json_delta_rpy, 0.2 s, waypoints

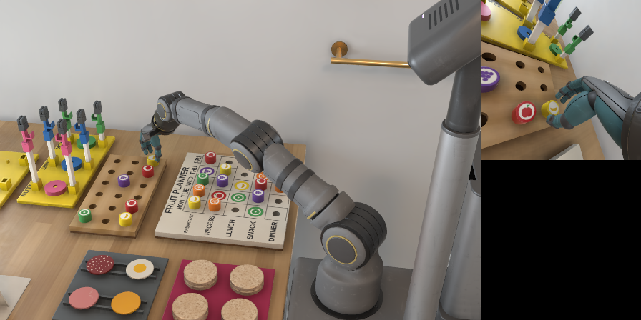R 585 -385 53, 0 0 -100, 72 -70 0, 36, tips 13 17 104, 20 65 105, 5 65 105. Base. Camera 119 970 984, 14 -82 -56, -99 -16 -1

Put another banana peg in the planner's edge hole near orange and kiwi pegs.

{"arm": {"position": {"x": -0.2, "y": 0.2, "z": -15.7}, "grip": 0.31, "thumb": {"thumb_x": 0.1, "thumb_y": 5.7, "thumb_z": 0.0}, "index": {"index_x": 0.0, "index_y": -6.4, "index_z": 0.0}, "middle": {"middle_x": 0.1, "middle_y": -5.2, "middle_z": 0.0}}, "base": {"forward": 0.0, "left": 1.0, "turn_left": 0.0}}
